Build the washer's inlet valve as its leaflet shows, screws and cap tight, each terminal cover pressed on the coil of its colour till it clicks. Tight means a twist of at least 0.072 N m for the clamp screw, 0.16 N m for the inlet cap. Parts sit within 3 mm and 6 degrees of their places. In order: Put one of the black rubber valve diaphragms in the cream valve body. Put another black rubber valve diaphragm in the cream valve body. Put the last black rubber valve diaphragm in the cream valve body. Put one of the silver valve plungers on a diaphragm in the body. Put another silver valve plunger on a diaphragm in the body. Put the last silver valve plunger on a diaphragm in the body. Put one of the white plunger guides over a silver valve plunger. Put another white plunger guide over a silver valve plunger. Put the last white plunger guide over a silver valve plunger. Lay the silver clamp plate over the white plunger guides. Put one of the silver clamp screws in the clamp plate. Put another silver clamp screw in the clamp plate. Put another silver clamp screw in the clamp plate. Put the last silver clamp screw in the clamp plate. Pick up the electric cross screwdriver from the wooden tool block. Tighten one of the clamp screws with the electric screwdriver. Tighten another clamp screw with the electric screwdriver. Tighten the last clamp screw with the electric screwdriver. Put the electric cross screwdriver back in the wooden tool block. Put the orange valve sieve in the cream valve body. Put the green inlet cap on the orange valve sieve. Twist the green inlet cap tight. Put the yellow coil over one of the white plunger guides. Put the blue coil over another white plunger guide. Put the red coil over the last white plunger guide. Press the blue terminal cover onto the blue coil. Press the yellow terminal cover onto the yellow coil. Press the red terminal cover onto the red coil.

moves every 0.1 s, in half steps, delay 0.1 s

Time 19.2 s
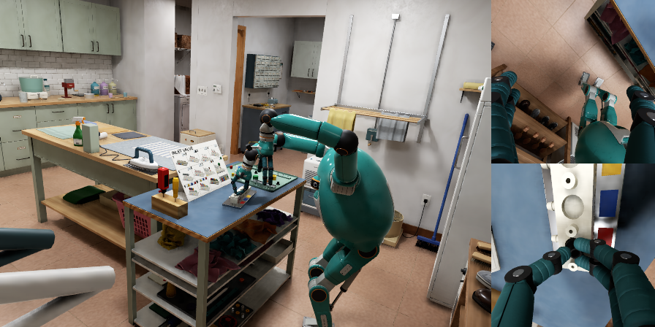C517 R503673684474596508591527468003t500489646i512509647m488509647e558608742 L527607573500600500483500599126t500575645i512426647m488426647e597563549

R493502503491498477500
R492500502491498477500e495504479
R493500503493500481500
R494500501495500487500
hold
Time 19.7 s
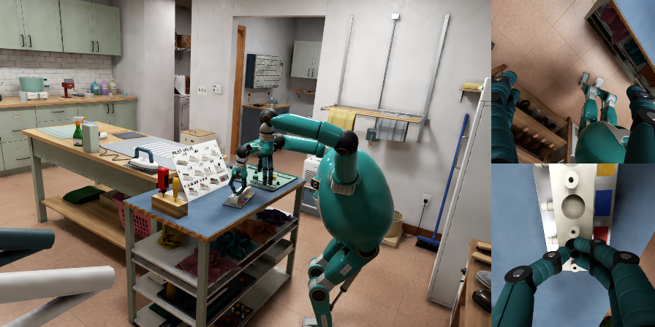C517 R501673685493600501594507467003t500489646i512509647m488509647e557609738 L527607573500600500483500599126t500575645i512426647m488426647e597562549

R500500500499500497500
R500498500
hold
hold
hold
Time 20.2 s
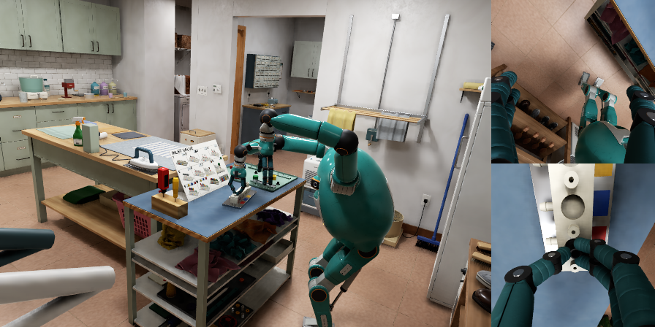C517 R501673685497600500594503467003t500489646i512509647m488509647e557610737 L527607573500600500483500599126t500575645i512426647m488426647e597562549

Rt500487500i500501500m500512500
Rt500484498m500510498
Rt500486497i500502500m500510498
Rt500495500i500501500m500514500
Rt500503501m500512501
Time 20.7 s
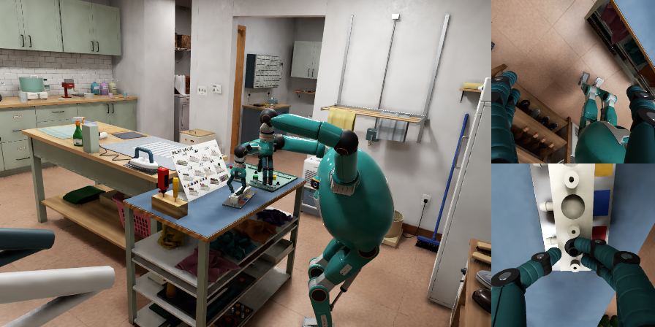C517 R501673685497600500594503467021t500476644i512510647m488518645e557610737 L527607573500600500483500599126t500575645i512426647m488426647e597562549

Rt500506502i500499500
Rm500503501
hold
Rt500502500
hold
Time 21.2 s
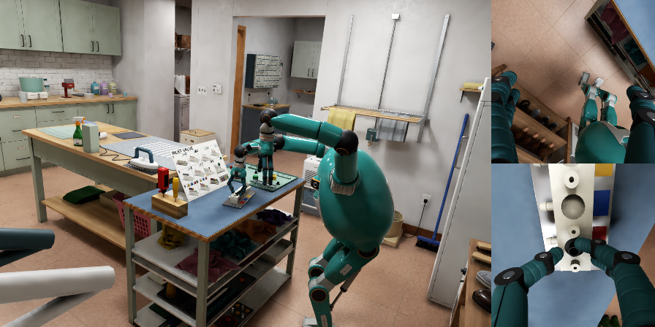C517 R501673685497600500594503467022t500480646i512510647m488529647e557610737 L527607573500600500483500599126t500575645i512426647m488426647e597562549

hold
E493501
E474505
E445510
E412516
E382522
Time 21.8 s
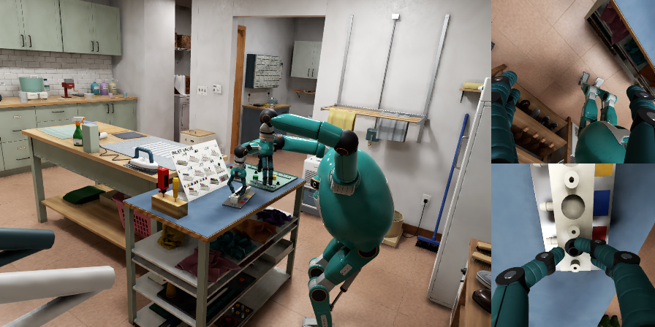C517 R501673685497600500594503467021t500481645i512510647m488529647e557610737 L527607573500600500483500599126t500575645i512426647m488426647e597562549

E360526
E347529
E345529
E353527
E371524
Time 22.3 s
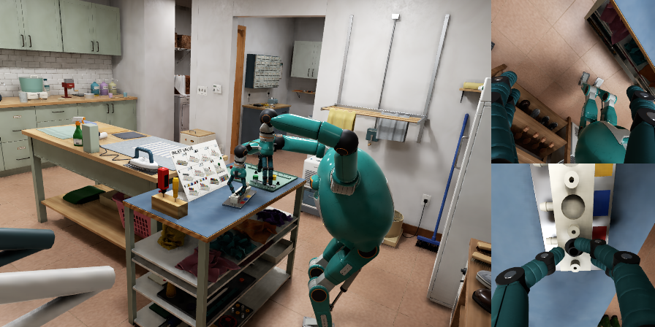C517 R501673685497600500594503467021t500481645i512510647m488529647e557610737 L527607573500600500483500599126t500575645i512426647m488426647e597562549

E398519
E432513
hold
hold
hold
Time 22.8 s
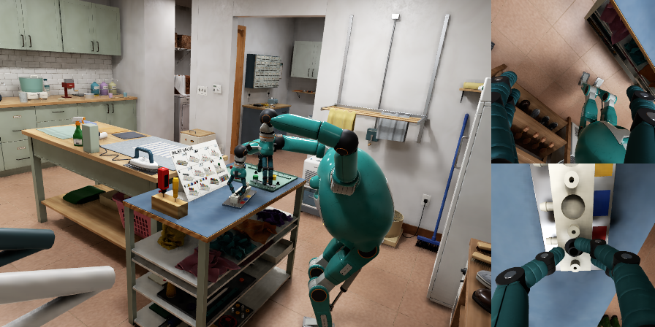C517 R501673685497600500594503467021t500481645i512510647m488529647e557610737 L527607573500600500483500599126t500575645i512426647m488426647e597562549

hold
hold
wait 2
R501476501t500497500i500512500m500492500
R505452509500502500500
R527452535500504500500t500497500
